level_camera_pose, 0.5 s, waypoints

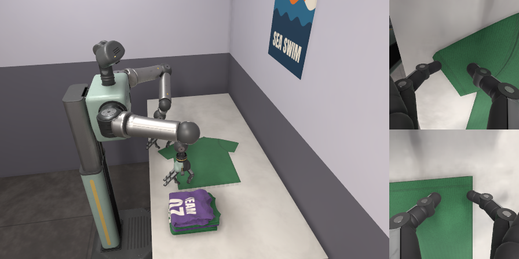R -79 1099 1169, 2 99 -10, -99 1 -15, 37, tips 0 -28 145, 23 103 129, 0 26 146, -23 102 129. L -226 1097 1507, 1 100 -1, 99 0 15, 36, tips 0 28 145, 23 -101 130, 0 -26 147, -23 -103 129. Base. Camera 1939, -1 54 84, 100 1 0
R480775542502599490401501485037t500500500i500500500m500500500r500500500 L443774627501600499599500515036t500500500i500500500m500500500r500500500 B500500500

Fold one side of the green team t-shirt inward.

R479776542502599489401500485037r500501500 L442776627501600500599499515036i500498499
